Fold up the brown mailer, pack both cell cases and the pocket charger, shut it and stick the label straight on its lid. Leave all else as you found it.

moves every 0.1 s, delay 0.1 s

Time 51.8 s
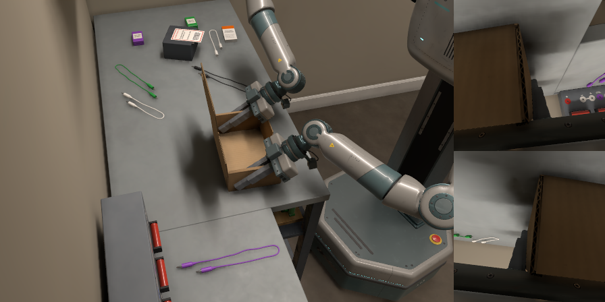C548 R496742489422560483521500402009e523664572 L508741433422560483521500402009e623704389

hold
R496518498 L498519499
R496519498 L498520499
R496520498 L498522499
R496521498499500509507 L498523499
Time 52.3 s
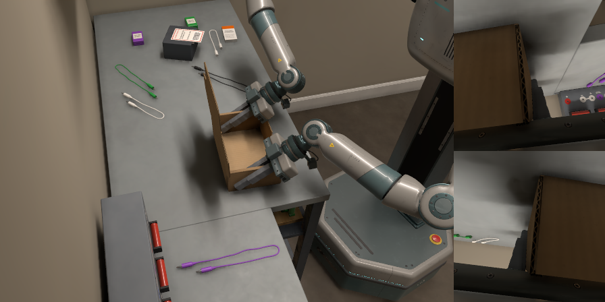C548 R496742489422560483521500402010e523664572 L508742433422560483521500402009e623704389

R496522498 L498524499
R495522498 L498525499
R495522498498500510500
hold
hold
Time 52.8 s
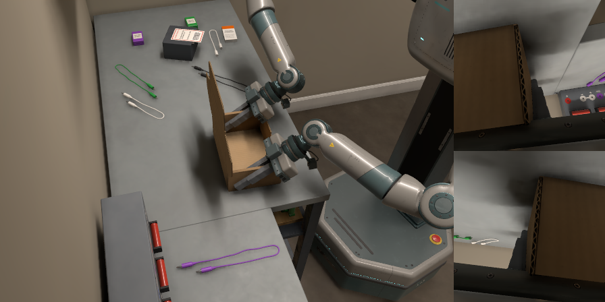C548 R496742489423561483521500402009e523664572 L507742433422560483521499402009e623704389

hold
hold
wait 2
R495522499499500510520 L498526499500500508520
hold
R495522499 L498526499
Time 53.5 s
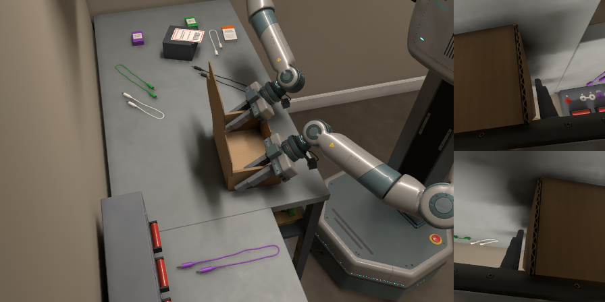C548 R496743489423562482522499402029e523664572 L507742433422560483520499402029e623704389

hold
R494506501 L498512498
R493482501e499504493 L498488498e509505496
R493456502e497490498 L498462497e503495490
R494432502e496476504 L498435496e497484486
